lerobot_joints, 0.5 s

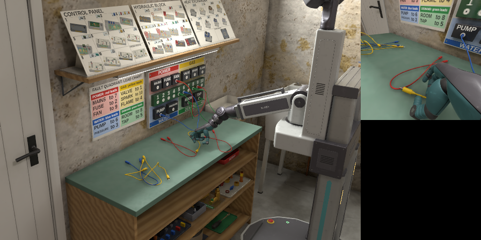R joints -2 68 8 47 -44 -29, 580 150 36, -14 48 -86, 97 23 -3, 20, tips 16 21 105, 17 75 105, 6 36 87, -9 32 78, -18 32 70. Torso joints 688. Base. Camera -425 2015 1027, 48 -79 -37, -85 -53 2
{"j1.pos": -1.9, "j2.pos": 68.0, "j3.pos": 8.3, "j4.pos": 47.1, "j5.pos": -43.8, "j6.pos": -28.5, "grip.pos": 21, "thumb_x.pos": 16.4, "thumb_y.pos": 21.1, "thumb_z.pos": 105.3, "index_x.pos": 16.8, "index_y.pos": 75.3, "index_z.pos": 105.4, "middle_x.pos": 6.1, "middle_y.pos": 36.0, "middle_z.pos": 86.6, "ring_x.pos": -8.7, "ring_y.pos": 31.8, "ring_z.pos": 78.2, "little_x.pos": -18.1, "little_y.pos": 31.8, "little_z.pos": 70.1, "t1.pos": 687.6, "forward.pos": 0.0, "left.pos": 0.0, "turn_left.pos": 0.0}

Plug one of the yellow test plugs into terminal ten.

{"j1.pos": -5.3, "j2.pos": 64.8, "j3.pos": 15.6, "j4.pos": 48.8, "j5.pos": -39.3, "j6.pos": -29.0, "grip.pos": 12, "thumb_x.pos": 17.6, "thumb_y.pos": 26.1, "thumb_z.pos": 104.7, "index_x.pos": 18.0, "index_y.pos": 67.5, "index_z.pos": 105.5, "middle_x.pos": 6.0, "middle_y.pos": 36.1, "middle_z.pos": 86.2, "ring_x.pos": -9.0, "ring_y.pos": 31.1, "ring_z.pos": 77.1, "little_x.pos": -17.8, "little_y.pos": 31.8, "little_z.pos": 70.3, "t1.pos": 687.7, "forward.pos": 0.0, "left.pos": -0.2, "turn_left.pos": 0.0}
